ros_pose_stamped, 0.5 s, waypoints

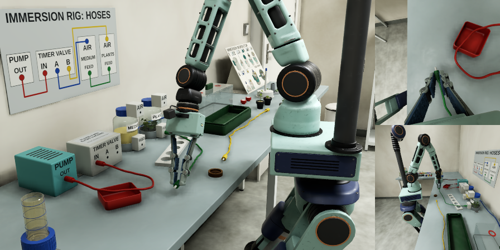R 346 172 46, 6 39 -92, 99 -14 1, 13. Base. Camera 111 1126 495, 20 -94 -29, -98 -21 -1
pose: {position: {x: 0.3459, y: 0.1721, z: 0.0458}, orientation: {x: -0.738, y: -0.645, z: -0.154, w: 0.128}}
gripper: {position: 0.0131}
base: {forward: 0.0000, left: 0.0000, turn_left: 0.000}

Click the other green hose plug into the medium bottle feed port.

pose: {position: {x: 0.4455, y: 0.0652, z: 0.1037}, orientation: {x: -0.896, y: -0.396, z: -0.187, w: 0.076}}
gripper: {position: 0.0001}
